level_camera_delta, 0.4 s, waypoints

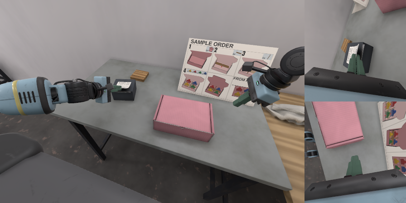R 333 349 329, -24 95 20, 30 -12 95, 0. L -170 396 478, 47 51 72, -3 83 -56, 0. Base. Head 19 46. Camera 1338, 0 72 70, 100 0 0

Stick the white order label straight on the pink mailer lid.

R500500499 L503439497500500500499 B500500500
